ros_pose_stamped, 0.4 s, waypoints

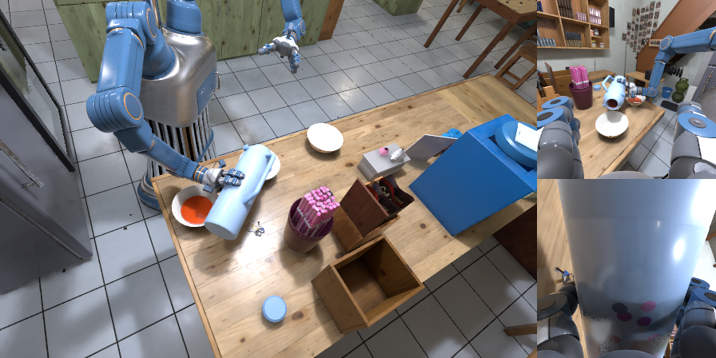R 466 -414 154, 100 -6 0, 0 -4 100, 103, tips 0 -60 116, 15 65 117, -15 66 117. L 448 65 358, -4 -100 -7, -99 3 12, 115, tips 0 72 116, 15 -71 117, -15 -71 117. Camera 604 -888 954, -5 57 -82, 95 29 14
right_pose: {position: {x: 0.4664, y: -0.4143, z: 0.1539}, orientation: {x: 0.525, y: 0.473, z: 0.495, w: 0.506}}
right_gripper: {position: 0.1029}
right_thumb: {thumb_x: 0.0000, thumb_y: -0.0600, thumb_z: 0.1164}
right_index: {index_x: 0.0148, index_y: 0.0654, index_z: 0.1173}
right_middle: {middle_x: -0.0152, middle_y: 0.0656, middle_z: 0.1172}
left_pose: {position: {x: 0.4476, y: 0.0648, z: 0.3579}, orientation: {x: 0.537, y: -0.496, z: 0.444, w: 0.517}}
left_gripper: {position: 0.1146}
left_thumb: {thumb_x: 0.0000, thumb_y: 0.0720, thumb_z: 0.1156}
left_index: {index_x: 0.0152, index_y: -0.0707, index_z: 0.1173}
left_middle: {middle_x: -0.0152, middle_y: -0.0707, middle_z: 0.1173}

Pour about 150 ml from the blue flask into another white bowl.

right_pose: {position: {x: 0.4664, y: -0.4132, z: 0.1647}, orientation: {x: 0.512, y: 0.484, z: 0.488, w: 0.516}}
right_gripper: {position: 0.0879}
right_thumb: {thumb_x: 0.0000, thumb_y: -0.0289, thumb_z: 0.1155}
right_index: {index_x: 0.0147, index_y: 0.0484, index_z: 0.1203}
right_middle: {middle_x: -0.0126, middle_y: 0.0506, middle_z: 0.1202}
left_pose: {position: {x: 0.4468, y: 0.0655, z: 0.3583}, orientation: {x: 0.537, y: -0.497, z: 0.444, w: 0.517}}
